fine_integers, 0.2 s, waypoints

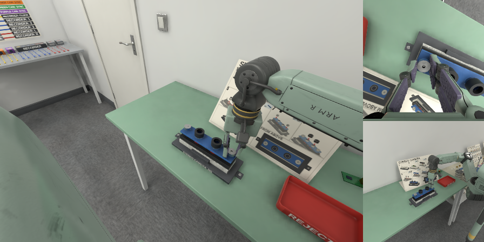R 561 124 97, 0 0 -100, -37 93 -1, 25. Base. Camera 222 54 476, 59 49 -64, 63 -77 0
56129,12374,9722,-5902,30832,-76,2460,0,0,0

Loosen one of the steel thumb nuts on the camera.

56101,12406,9642,9049,30093,-29,3177,30,53,-1
